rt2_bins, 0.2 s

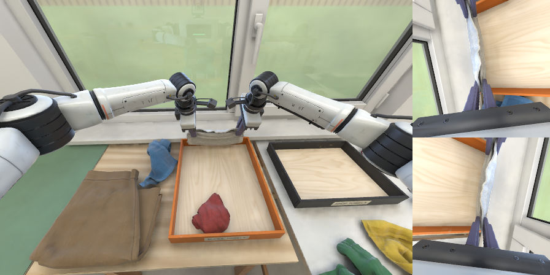R 660 -140 123, 35 9 -93, 93 4 36, 10. L 651 55 122, 36 -5 -93, -93 -4 -36, 10. Base. Head 0 41. Camera 154 0 530, 75 0 -66, 0 -100 0

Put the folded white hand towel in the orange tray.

0 130 127 123 128 127 128 244 130 128 123 126 127 129 245 128 128 128 128 128
